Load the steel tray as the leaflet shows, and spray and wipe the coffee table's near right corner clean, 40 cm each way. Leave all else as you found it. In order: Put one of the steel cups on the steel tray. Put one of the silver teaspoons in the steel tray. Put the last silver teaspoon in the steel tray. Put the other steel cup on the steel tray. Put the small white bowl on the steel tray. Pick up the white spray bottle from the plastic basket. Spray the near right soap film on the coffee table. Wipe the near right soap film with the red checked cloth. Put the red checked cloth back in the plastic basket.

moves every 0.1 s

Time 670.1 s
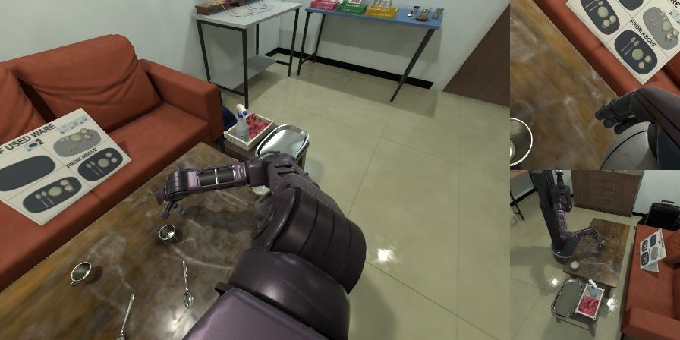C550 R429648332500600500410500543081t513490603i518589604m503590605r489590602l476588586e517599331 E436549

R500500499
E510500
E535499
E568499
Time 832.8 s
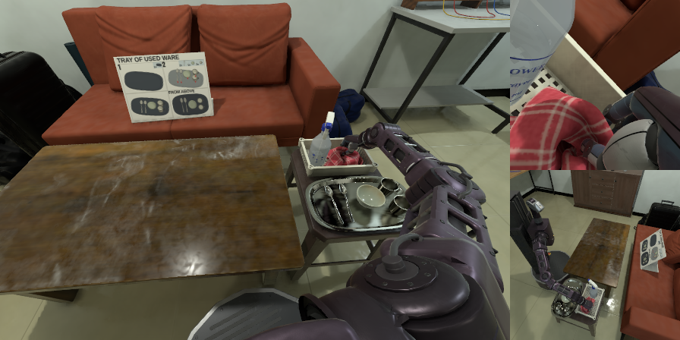C549 R591636389500600500484500599000t518544599i518556606m503543603r490544602l476546592e590578301 E476549

Rt497503499i499489497m500505501r499509502l499508502
Rt495476506i500509500m500519503r499520502l498522502
Rt495458506i500522500m500536502r500530501l499529499
Rt495454504i500525499m501534501r501529498l501523497
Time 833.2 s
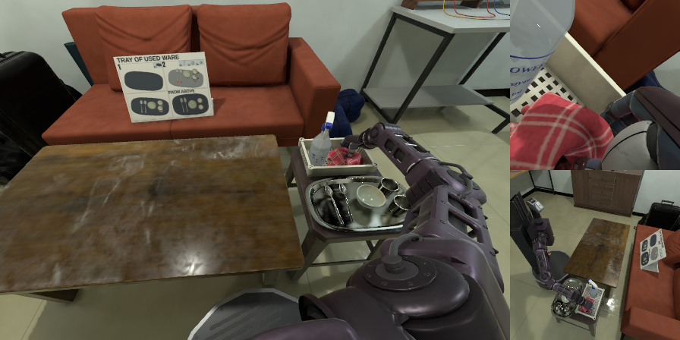C549 R591636388500600500484500599035t514521605i518570607m503568607r489568605l475570593e590578301 E476549

Rt497458498
Rt498469494i500506499l502508497
Rt499478494
hold
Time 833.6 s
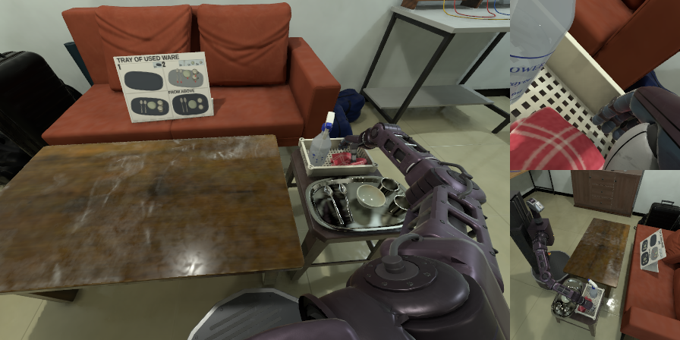C549 R591636388500600500484500599081t512485601i518581605m504581605r490581602l477581590e590578301 E476549

Rt500496498
Rt501502500
Rt501505501
Rt501507502
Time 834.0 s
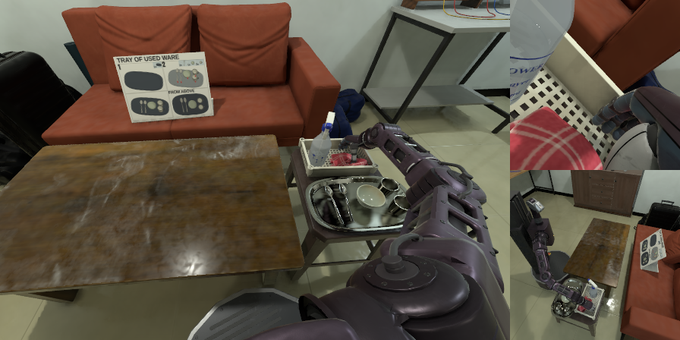C549 R591636388500600500484500599081t512487601i518581605m504581605r490581602l477581589e590578301 E476549

Rt501508502
Rt501508502
Rt501507501
Rt500504501
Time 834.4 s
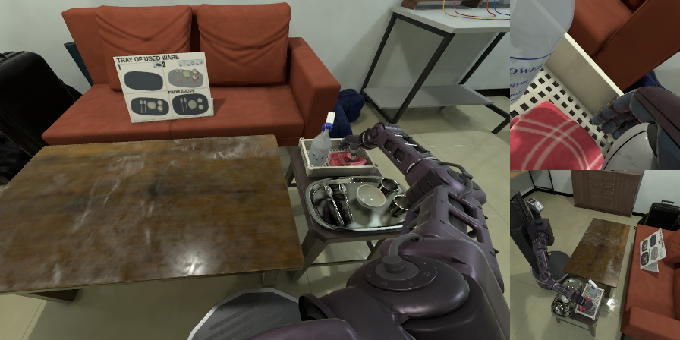C549 R591636388500600500484500599072t513496603i518581605m504581605r490581602l477581589e590578301 E476549

hold
R499498500t499501500
R499489500t500502500
R499478500
R500466499t500501501
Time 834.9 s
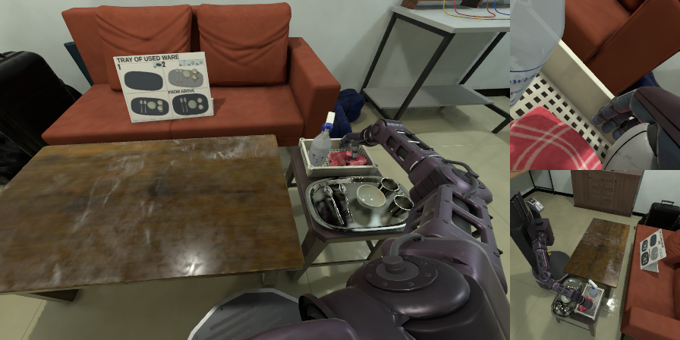C549 R591632389500600500484500599071t513498603i518581605m504581605r490581602l477581589e591576300 E476549

R500459499
R500454499t500500501
R500452499m500499500
R503453496502500500500
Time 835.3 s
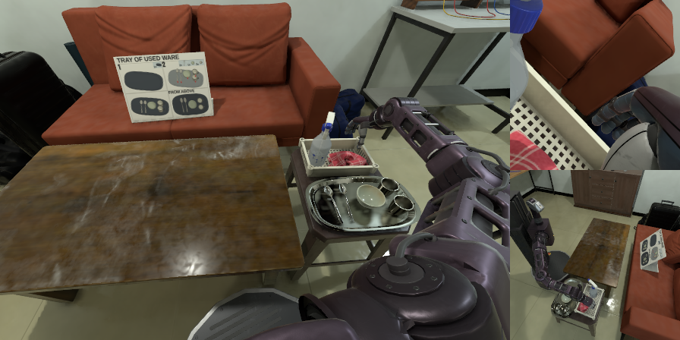C549 R591613388500600500484500599071t513498604i518581605m504581605r490581602l477581589e595568299 E476549

R508454493504500501500
R514459489505500501500
R518464487506500501500
R518471486507500501500
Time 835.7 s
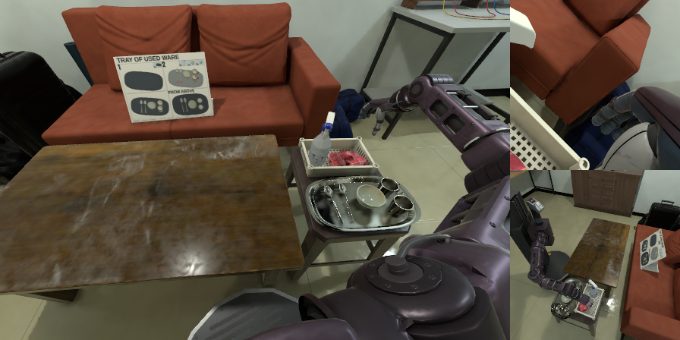C549 R597596385500600507485493599070t513498604i518581605m504580605r490581602l477581589e601558292 E476549

R517477487507500501500
R510487492504500501500
hold
R500500500
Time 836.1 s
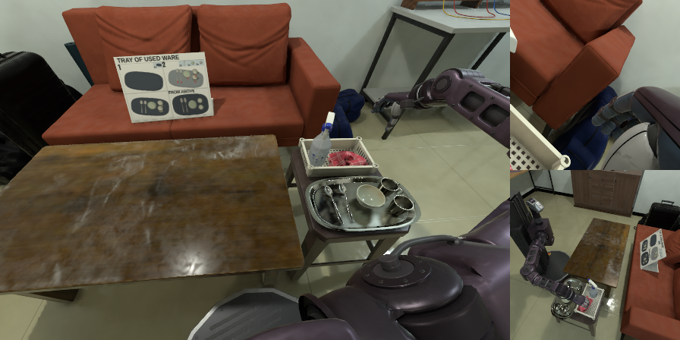C549 R601590382498599514485486598070t513498604i518581605m504580605r490581602l477581589e605549287 E476549

hold
hold
hold
hold
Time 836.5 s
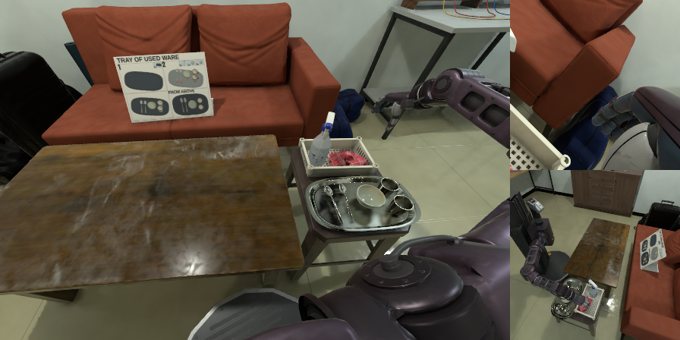C549 R602590382498599514485486598070t513498604i518581605m504580605r490581602l477581589e605549287 E476549

hold
hold
hold
hold
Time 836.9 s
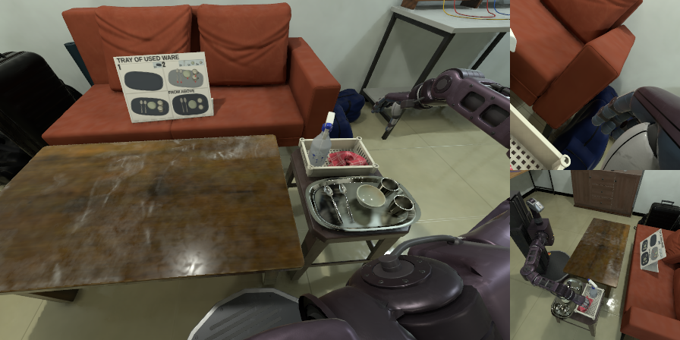C549 R602590382498599514485486598070t513498604i518581605m504580605r490581602l477581589e605549287 E476549

done
